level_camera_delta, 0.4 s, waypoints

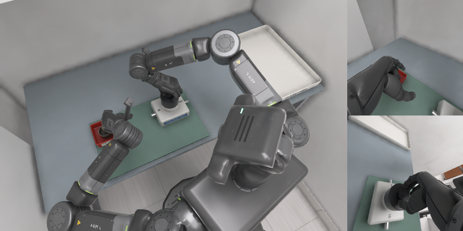R -22 809 558, 0 100 0, 100 0 1, 30, tips 15 25 124, 22 71 125, 5 70 125, -12 66 122, -28 68 109. L -218 787 443, 14 76 63, 98 0 -21, 47, tips 15 -4 125, 15 -89 126, 6 -44 74, -10 -40 66, -22 -39 60. Base. Camera 1825, 0 88 48, 100 0 0

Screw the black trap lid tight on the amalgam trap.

R501500500501613500485t506538485i498475491m500485494r500499500l500500500 L500500500500500500501t500500500i500500500m500500499r500500500l500500499 B500500500
